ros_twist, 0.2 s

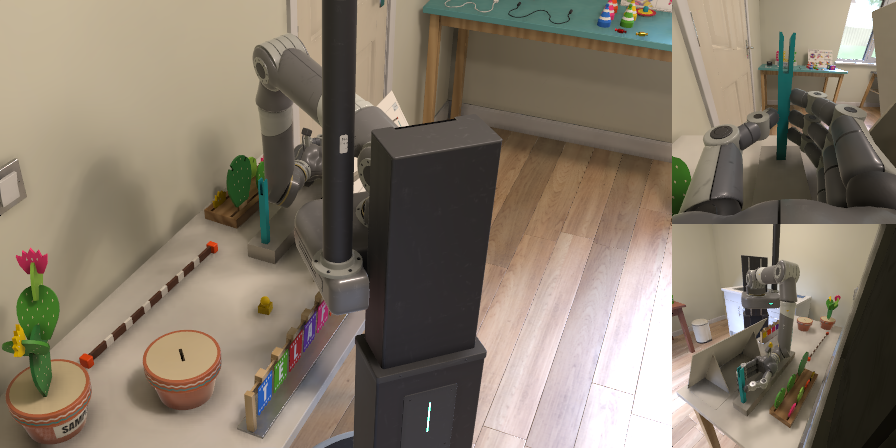R 722 -98 925, 69 -72 0, -72 -69 0, 10, tips 0 -19 175, 30 15 178, 0 15 178, -30 15 178. Base. Camera -1174 540 2001, 78 -27 -56, -32 -95 1

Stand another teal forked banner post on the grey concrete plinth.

twist: {linear: {x: 0.000, y: 0.000, z: -0.021}, angular: {x: 0.00, y: 0.00, z: 0.00}}
gripper: {position: 0.000}
thumb: {thumb_x: 0.000, thumb_y: 0.000, thumb_z: 0.000}
index: {index_x: 0.000, index_y: 0.000, index_z: 0.000}
middle: {middle_x: 0.000, middle_y: 0.000, middle_z: 0.000}
ring: {ring_x: 0.000, ring_y: 0.000, ring_z: 0.000}
cmd_vel: {linear: {x: 0.000, y: 0.000}, angular: {z: 0.00}}
